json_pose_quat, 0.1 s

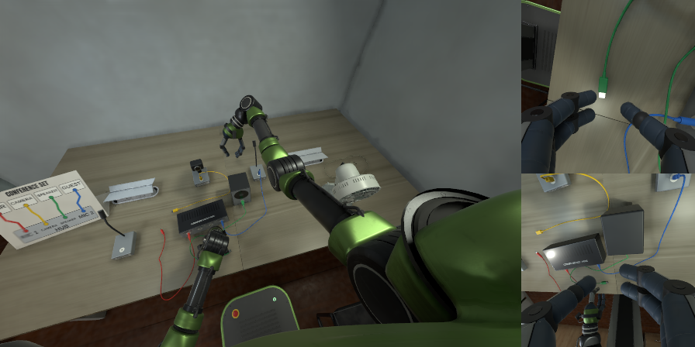R 722 -62 1118, -19 19 -96, -8 -98 -18, 26, tips 0 -22 146, 12 21 147, -12 21 146. L 401 82 843, -3 -3 -100, 98 19 -3, 27, tips 0 23 146, 12 -21 147, -12 -22 147. Base. Camera 107 -21 1711, 60 -18 -78, -28 -96 0
{"right": {"position": [0.722, -0.062, 1.118], "rotation": [0.093, -0.990, 0.030, 0.100], "gripper": 0.026, "thumb": [0.000, -0.022, 0.146], "index": [0.012, 0.021, 0.147], "middle": [-0.012, 0.021, 0.146]}, "left": {"position": [0.401, 0.082, 0.843], "rotation": [0.000, 0.635, 0.772, -0.020], "gripper": 0.027, "thumb": [0.000, 0.023, 0.146], "index": [0.012, -0.021, 0.147], "middle": [-0.012, -0.022, 0.147]}, "base": [0.000, 0.000, 0.000]}

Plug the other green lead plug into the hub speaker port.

{"right": {"position": [0.722, -0.062, 1.117], "thumb": [0.000, -0.022, 0.145], "index": [0.012, 0.022, 0.147]}, "left": {"position": [0.391, 0.089, 0.834], "rotation": [-0.012, 0.661, 0.750, -0.015], "index": [0.012, -0.022, 0.146], "middle": [-0.012, -0.022, 0.146]}}
